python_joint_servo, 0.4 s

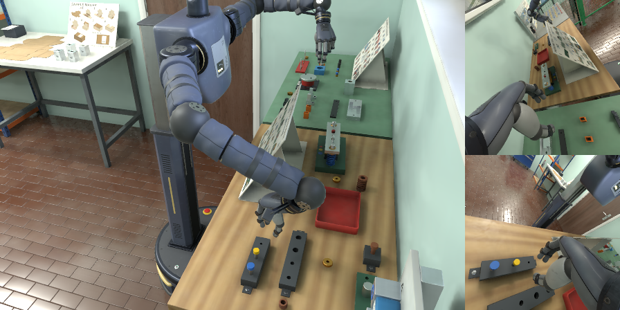R joints 88 64 -115 65 124 -98 -147, 418 -477 932, -4 4 -100, -79 61 5, 30, tips 15 24 125, 24 69 126, 6 70 125, -10 40 66, -21 39 59. L joints 103 90 -98 103 123 -75 -60, 417 399 1094, 0 0 -100, -33 94 0, 57, tips 15 -11 124, 24 -82 125, 6 -83 126, -10 -40 66, -21 -40 59. Torso joints 760. Base. Camera 577 -1198 1672, -28 78 -56, 95 31 -4
right.servo_j([1.543, 1.109, -2.014, 1.138, 2.171, -1.717, -2.560])
right.gripper.move(0.030)
right.move_thumb(0.015, 0.024, 0.125)
right.move_index(0.024, 0.069, 0.126)
right.move_middle(0.006, 0.070, 0.125)
right.move_ring(-0.010, 0.040, 0.066)
right.move_little(-0.021, 0.039, 0.059)
left.servo_j([1.792, 1.565, -1.705, 1.797, 2.145, -1.311, -1.053])
left.gripper.move(0.057)
left.move_thumb(0.015, -0.011, 0.124)
left.move_index(0.024, -0.082, 0.125)
left.move_middle(0.006, -0.083, 0.126)
left.move_ring(-0.010, -0.040, 0.066)
left.move_little(-0.021, -0.040, 0.059)
torso.move(0.760)
base.move(0.000, 0.000, 0.000)

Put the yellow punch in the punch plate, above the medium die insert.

right.servo_j([1.444, 1.168, -2.011, 1.122, 2.167, -1.641, -2.619])
right.move_index(0.024, 0.069, 0.125)
right.move_little(-0.022, 0.039, 0.058)
left.servo_j([1.792, 1.565, -1.705, 1.795, 2.145, -1.311, -1.054])
left.gripper.move(0.056)
left.move_ring(-0.010, -0.040, 0.065)
